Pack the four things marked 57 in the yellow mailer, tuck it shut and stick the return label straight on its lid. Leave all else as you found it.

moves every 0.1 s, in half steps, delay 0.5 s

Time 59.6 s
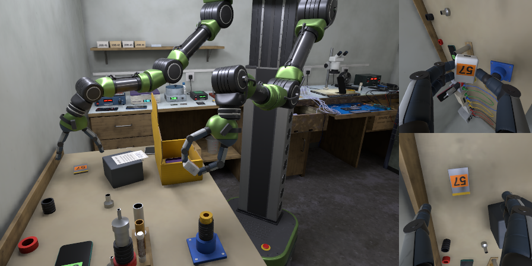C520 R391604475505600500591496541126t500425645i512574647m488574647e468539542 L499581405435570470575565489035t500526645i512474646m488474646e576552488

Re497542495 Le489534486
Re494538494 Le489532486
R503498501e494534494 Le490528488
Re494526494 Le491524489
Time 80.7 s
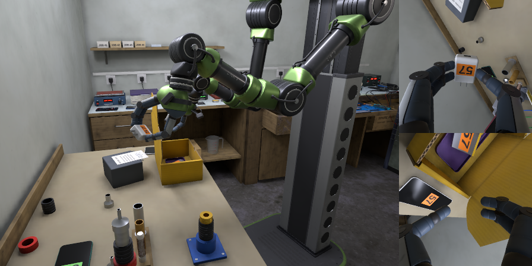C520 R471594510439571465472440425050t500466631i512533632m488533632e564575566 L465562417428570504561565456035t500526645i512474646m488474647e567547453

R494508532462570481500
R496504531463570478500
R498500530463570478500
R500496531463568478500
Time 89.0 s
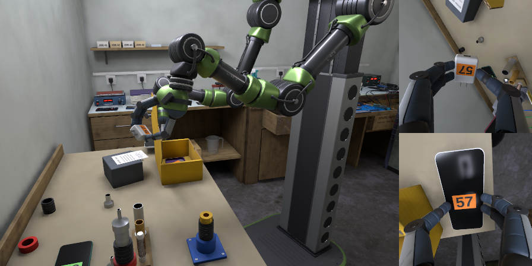C520 R461609531492600501479497598055t500464645i512536646m488536646e545571566 L465562417428570504561565456035t500526645i512474646m488474647e567547453

R527474521515436547500
R528474515519436545500t500520495i500484497m500484497
R530474510523436544500
R532476506526436541500t500522495i500483497m500482497
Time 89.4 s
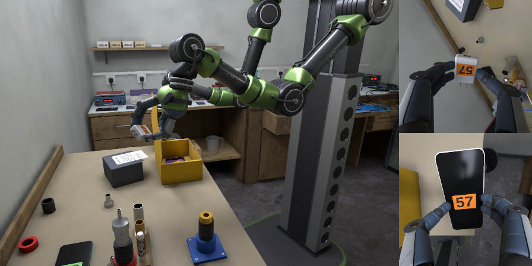C520 R463604538465594496449484585055t500464645i512536646m488536647e555574569 L465562417428570504561565456035t500526645i512474646m488474647e567547453

R533478503529436539500
R533480500532436536500t500523494i500481496m500481496
R532480499534434535500
R533482496536434532500t500525493i500480495m500479495
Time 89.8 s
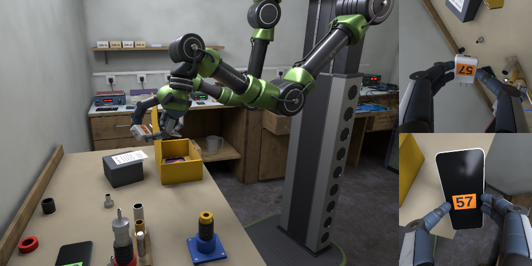C520 R466600540446584489431464562055t500464645i512536646m488536647e566575572 L465562417428570504561565456035t500526645i512474646m488474647e567547453

R531484493537434529500
R530486488539434525500t500527492i500479495m500478495
R529488486539434525500
R528488485540434522500t500528491i500477494m500477494
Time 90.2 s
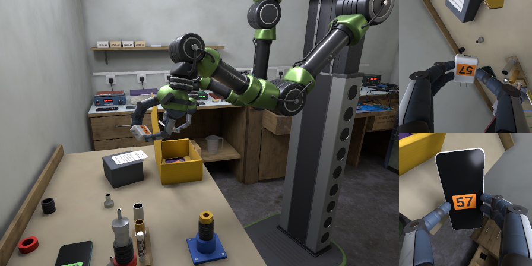C520 R472596540433571478425437520054t500464645i512536647m488536647e575575573 L465562417428570504561565456035t500526645i512474646m488474647e567547453

R526488481541434519500
R524490478541434517500
R522490475541434517500
R521490473542432514500
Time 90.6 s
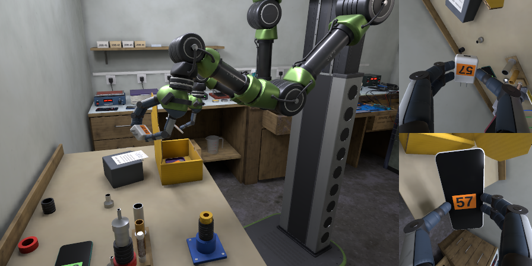C520 R476594539433567468435426482054t500464645i512536647m488536647e581575575 L465562417428570504561565456035t500526645i512474646m488474647e567547453

R519490469542432514500
R515490464541432512500
R515490460540432511500
R513490457540430508500
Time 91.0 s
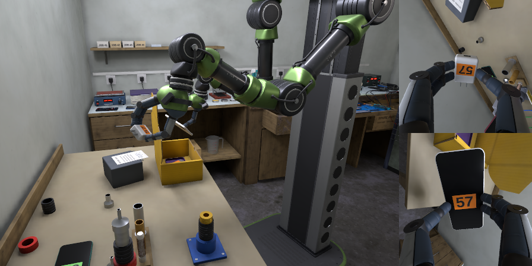C520 R481593535441569458462431439054t500464645i512536647m488536647e582575576 L465562417428570504561565456035t500526645i512474646m488474647e567547453

R512488455540430508500
R509488450539430506500
R509486447539430506500
R509486443538430504500
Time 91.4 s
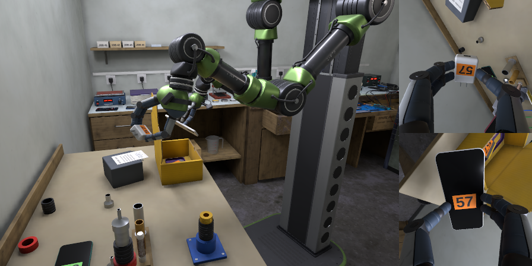C520 R483592530451575455492445417054t500464645i512536647m488536647e579575576 L465562417428570504561565456035t500526645i512474646m488474647e567547453

R508486441536428505500
R506486437535428504500
R506488437535428504500
R502488435535428504500
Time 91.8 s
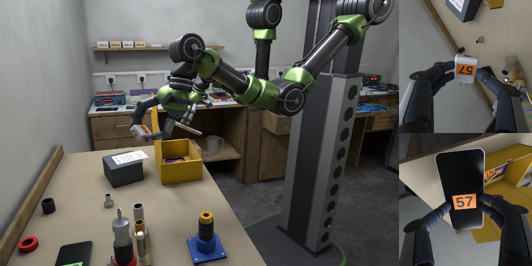C520 R485590522467584457530466411054t500464645i512536647m488536647e573575573 L465562417428570504561565456035t500526645i512474646m488474647e567547453

R502492435534428502500
R498494433533428500500
R497496431532426501500
R494500430529426501500
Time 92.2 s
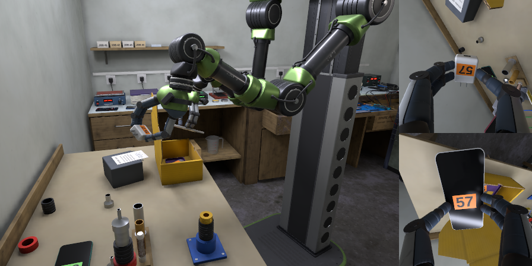C520 R486588510483593467570488430054t500464645i512536647m488536647e566575566 L465562417428570504561565456035t500526645i512474646m488474647e567547453

R491506430528424499500
R489512429524426497500
R486518433519430497500
R488518446512444497500
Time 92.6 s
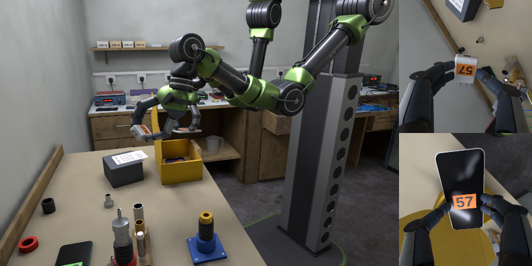C520 R486588501493598480591498459054t500464645i512536647m488536647e559573558 L465562417428570504561565456035t500526645i512474646m488474647e567547453

R490516461508458497500
R496508479503476498500
hold
hold
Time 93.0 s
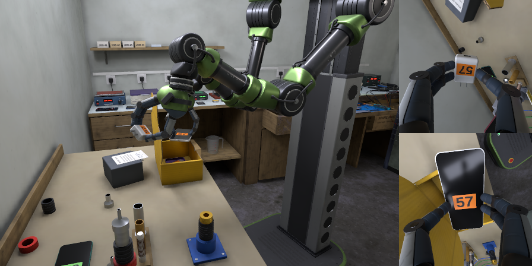C520 R484590487500600497600500507054t500464645i512536647m488536647e553570550 L465562417428570504561565456035t500526645i512474646m488474647e567547453

hold
hold
hold
R496512500
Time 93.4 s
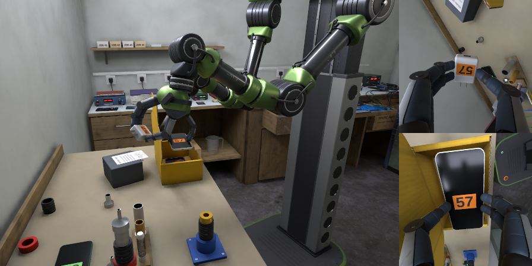C520 R483592482502600501597498526054t500464645i512536647m488536647e551569547 L465562417428570504561565456035t500526645i512474646m488474647e567547453

R490530499
R487554499
R487568499
R492576498
R497576499
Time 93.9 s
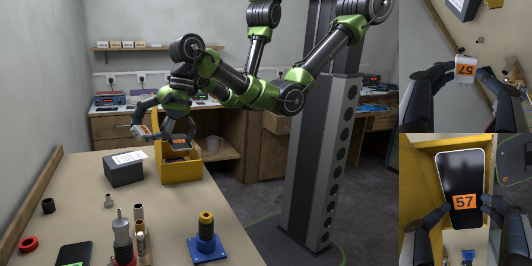C520 R483593482502600500596498526054t500464645i512536647m488536647e551569547 L465562417428570504561565456035t500526645i512474646m488474647e567547453

R500562500
R503546501 Lt500488497m500512496
R503528501
R503518501
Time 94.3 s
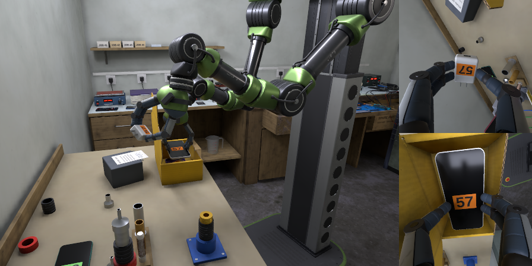C520 R480603481502600500596498526054t500464645i512536647m488536647e552570549 L465562417428570504561565456035t500526645i512474646m488474647e567547453

R503510501
hold
hold
hold
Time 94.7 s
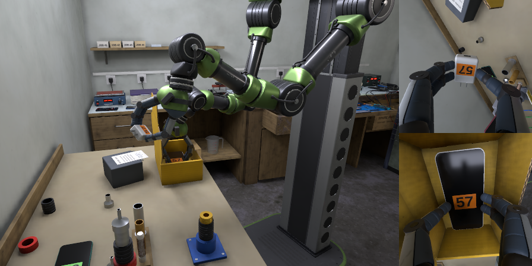C520 R480613481502600500597498526054t500464645i512536647m488536647e553570550 L465562417428570504561565456035t500526645i512474646m488474646e567547453

R501498502t500526493i500479495m500479495
Rt500513498i500490498m500490498
Rt500497501i500503500m500503500
Rt500491501i500508500m500507500
Rt500489501i500509500m500509500
Rt500490500i500506500m500506500
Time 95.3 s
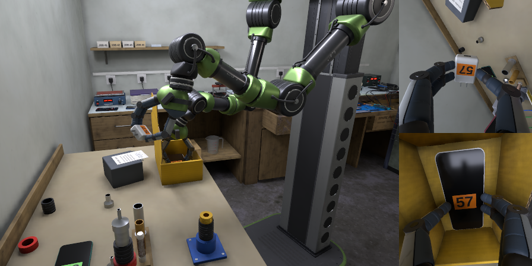C520 R480614481502600500597498526054t500464645i512536647m488536647e553570550 L465562417428570504561565456035t500526645i512474646m488474646e567547453

Rt500496500i500502500
Rt500501500
hold
hold
hold
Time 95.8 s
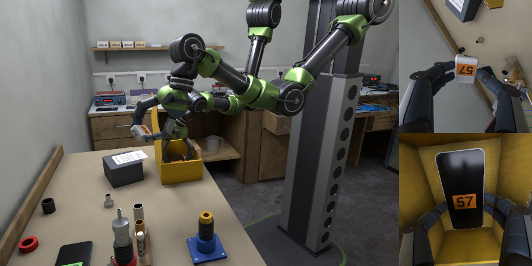C520 R480614481502600500597498526072t500455646i512544647m488543647e553570550 L465562417428570504561565456035t500526645i512474646m488474646e567547453

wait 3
R501478502t500508500i500492500m500492500 L513498509492510495500
R501456502t500512500i500488500m500488500 L524500520483520492500
R501426502t500512500i500488500m500488500 L544502536473536484500
R504412502t500511500i500488500m500488500 L561502549465548477500
R505410508498500501500t500508498i500494499m500494499 L574506562460556471500
R508422521496502500500t500503500i500497500m500497500 L578510572461560468500
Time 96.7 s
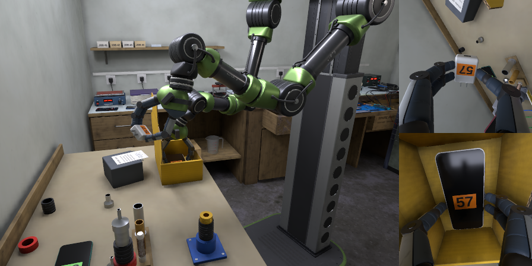C520 R480614481502600500597498526068t500457646i512542647m488542647e553570550 L466562417429570504561565455035t500526645i512474646m488474646e567548453

R514436545487506501500t500507499i500495499m500495499 L572520580466558465500
R519442568478510499500t500515496i500488497m500488497 L560528588472558463500
R516440582474514500500t500503499i500497499m500497499 L539540600479554463500
R507432586472514501500t500494501i500503501m500503501 L522550611482552464500
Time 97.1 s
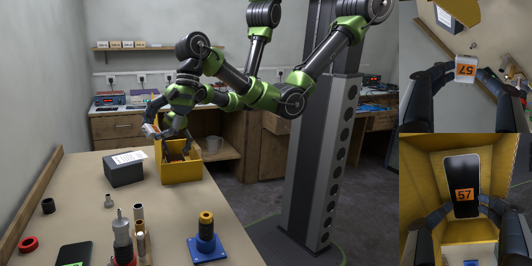C520 R480601482501600500597499526040t500471645i512528647m488528647e551570548 L475563424439579507553547430035t500526645i512474646m488474646e571552458

R491420584472516501500 L508560618485550465500
R477408580472516501500 L497566620486548466500
R462402578473516503500 L490568620485548469500
R452404575474514504500 L486570620485546472500
